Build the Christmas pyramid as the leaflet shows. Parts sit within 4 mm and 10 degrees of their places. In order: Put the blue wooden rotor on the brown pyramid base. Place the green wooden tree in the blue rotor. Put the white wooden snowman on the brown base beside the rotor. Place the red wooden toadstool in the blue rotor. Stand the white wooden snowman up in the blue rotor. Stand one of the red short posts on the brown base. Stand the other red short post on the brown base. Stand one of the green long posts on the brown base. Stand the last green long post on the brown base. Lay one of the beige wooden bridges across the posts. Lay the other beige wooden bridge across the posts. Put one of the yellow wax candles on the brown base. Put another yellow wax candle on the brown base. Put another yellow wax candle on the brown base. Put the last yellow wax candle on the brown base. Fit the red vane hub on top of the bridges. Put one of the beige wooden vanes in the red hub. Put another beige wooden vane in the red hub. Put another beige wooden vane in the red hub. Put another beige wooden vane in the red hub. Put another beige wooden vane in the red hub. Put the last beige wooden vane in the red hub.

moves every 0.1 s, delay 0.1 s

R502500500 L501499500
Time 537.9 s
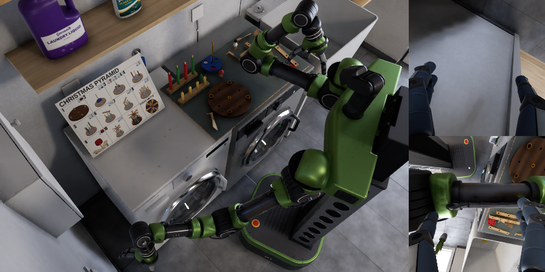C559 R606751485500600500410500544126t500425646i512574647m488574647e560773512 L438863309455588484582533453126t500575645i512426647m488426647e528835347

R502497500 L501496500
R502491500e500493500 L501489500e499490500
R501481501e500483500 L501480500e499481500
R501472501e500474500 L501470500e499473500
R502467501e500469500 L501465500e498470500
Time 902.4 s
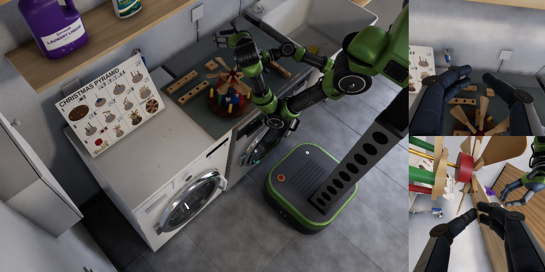C559 R548786525418464455548415480000t500494645i512508646m488509646e685798520 L518738510437542566572500569017t500518645i512483647m488484647e582789449

hold
hold
R497500502500496500500
R493500505500491500500
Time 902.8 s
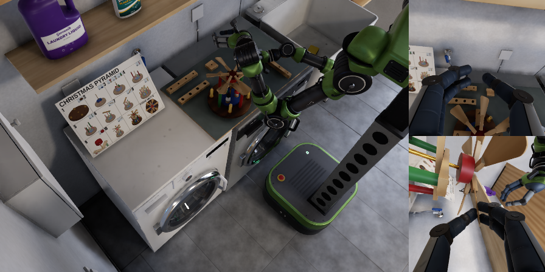C559 R548787525418464455548415480000t500494645i512508646m488509646e685798520 L518738510437542566572500569017t500518645i512483647m488484647e582789449

R488499507500485500500
R486499509500482500500
R486498508501482500500
R489498506501485500500
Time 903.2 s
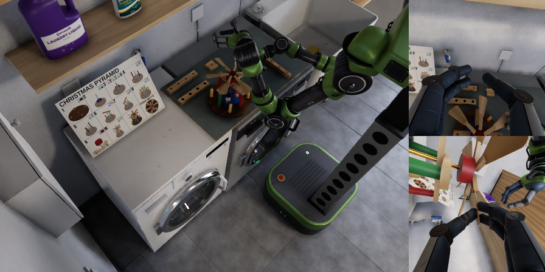C559 R544787526427464442551415489000t500494645i512508646m488509646e674794525 L518738510437542565572500569017t500518645i512483647m488484647e582789449

hold
hold
R505499499500503500500
R509499497500508500500
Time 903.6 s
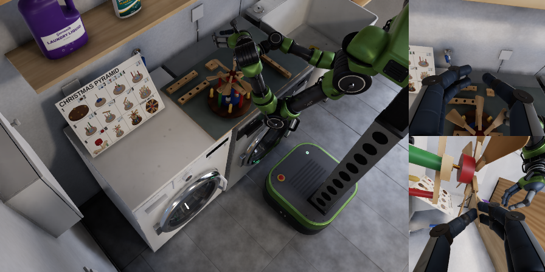C559 R542787527431465436552415492000t500494645i512508646m488509646e670792528 L518738510437542566572500569017t500518645i512483647m488484647e582789449

R509499497500509500500
hold
hold
hold
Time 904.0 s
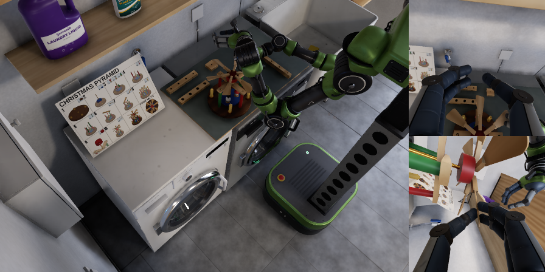C559 R544787527427465442551415488000t500494645i512508646m488509646e674794525 L518738510437542566572500569017t500518645i512483647m488484647e582789449

hold
hold
hold
R503499500t500509496i500490496m500490496 L499505493501500501500
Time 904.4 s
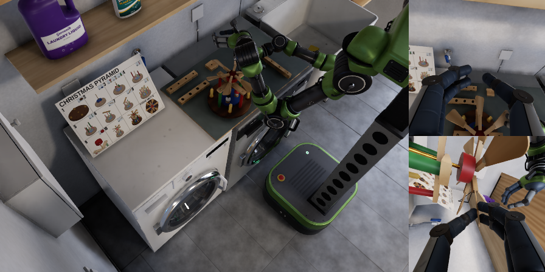C559 R544787527427465442551415488000t500494645i512508646m488509646e675794525 L518738510437542566572500569017t500518645i512483647m488484647e582789449

Rt500503499i500497499m500497499 L495512485503500503500
Rt500499500i500501500m500501500 L488524473507500506500
Rt500498500i500502500m500502500 L484533463511500509500
Rt500497500i500503500m500503500 L481539457513500511500
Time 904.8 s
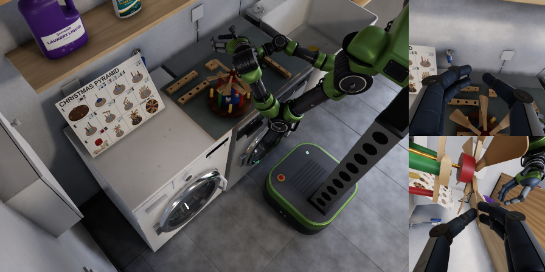C559 R544787527427465442551415488000t500493645i512510647m488510647e675794525 L516742505436538567573500569017t500518645i512483647m488484647e585791446

R503500500t500495500i500504500m500504500 L481540456513500512500
R507502504t500491500i500507500m500507500 L484534462511499510500
R513504509i500505500m500505500 L488526472507499507500
R520506515m500503500 L493515483504499504500
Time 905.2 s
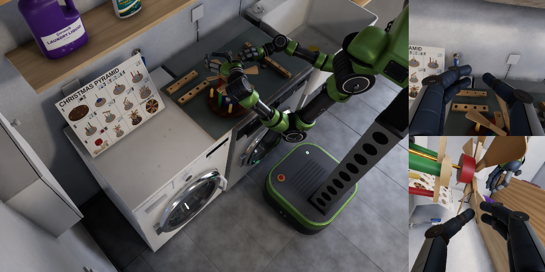C559 R546787527427465442551415488014t500485645i512515647m488516646e676795525 L510754492433520571573499569017t500518645i512483647m488484647e602797438

R525507519
R530504523
R534499527
R541494535
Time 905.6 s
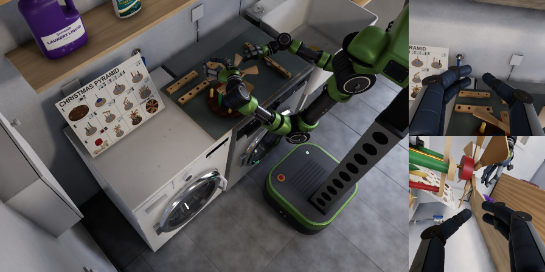C559 R552789533426465442550415488017t500483645i512516647m488516646e679796525 L509756490432518571572500569017t500518645i512483647m488484647e603798437

R547490541
R548489543
R545489540
R537491532
